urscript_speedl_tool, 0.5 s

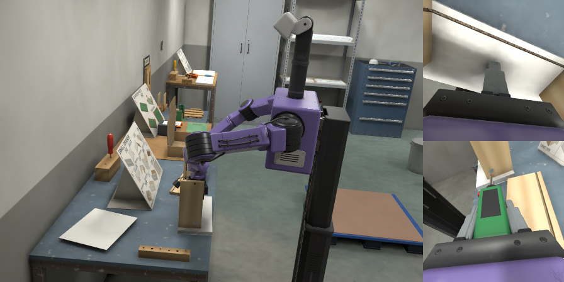R -3 823 1842, 4 33 -94, -99 17 1, 46. L -9 848 1524, 0 100 0, -20 0 98, 0. Base. Camera 878, 2 33 94, 100 -7 0

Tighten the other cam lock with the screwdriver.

speedl(in_tool([-0.002, 0.005, -0.001, 0.00, 0.00, 0.00]), a=5) # right
rq_move(157) # right
speedl(in_tool([0.000, 0.000, 0.000, 0.00, 0.00, 0.00]), a=5) # left
rq_move(254) # left
set_base([0.000, 0.000, 0.000])
